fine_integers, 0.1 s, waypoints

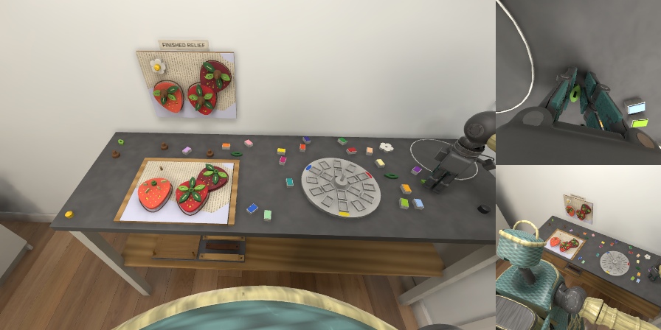R 525 -698 18, 0 0 -100, -62 79 0, 18. Base. Head -8 46. Camera 130 -12 612, 69 -10 -72, -14 -99 0
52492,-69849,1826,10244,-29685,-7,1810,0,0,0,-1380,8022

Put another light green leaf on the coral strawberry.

52477,-69808,6072,10421,-29602,-40,1182,23,-4,-10,-1449,8022
